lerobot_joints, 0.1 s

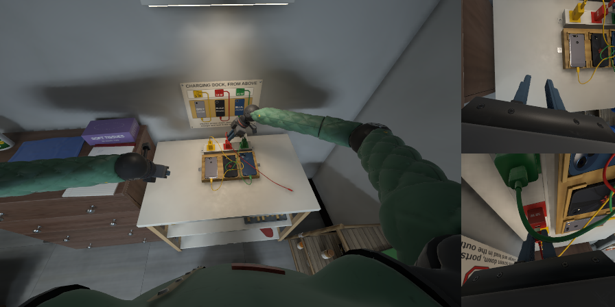R joints 63 36 -84 83 -82 53 126, 843 -73 904, 1 57 -82, -100 0 0, 15. L joints 75 66 -106 137 -145 63 71, 566 241 999, 46 -12 -88, -26 -97 0, 30. Torso joints 857. Base. Head -6 50. Camera 141 -6 1611, 63 -7 -77, -10 -99 0
{"right_j1.pos": 62.9, "right_j2.pos": 35.9, "right_j3.pos": -83.8, "right_j4.pos": 82.8, "right_j5.pos": -82.5, "right_j6.pos": 53.1, "right_j7.pos": 125.7, "right_grip.pos": 14, "left_j1.pos": 75.2, "left_j2.pos": 65.8, "left_j3.pos": -106.2, "left_j4.pos": 137.4, "left_j5.pos": -144.6, "left_j6.pos": 63.4, "left_j7.pos": 71.2, "left_grip.pos": 27, "t1.pos": 856.8, "forward.pos": 0.0, "left.pos": 0.0, "turn_left.pos": 0.0, "pan.pos": -6.0, "tilt.pos": 50.0}

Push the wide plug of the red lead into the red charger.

{"right_j1.pos": 62.9, "right_j2.pos": 36.1, "right_j3.pos": -83.7, "right_j4.pos": 82.8, "right_j5.pos": -82.4, "right_j6.pos": 53.2, "right_j7.pos": 125.6, "right_grip.pos": 0, "left_j1.pos": 75.2, "left_j2.pos": 65.8, "left_j3.pos": -106.2, "left_j4.pos": 137.4, "left_j5.pos": -144.6, "left_j6.pos": 63.4, "left_j7.pos": 71.3, "left_grip.pos": 27, "t1.pos": 856.8, "forward.pos": 0.0, "left.pos": 0.0, "turn_left.pos": 0.0, "pan.pos": -6.0, "tilt.pos": 49.9}
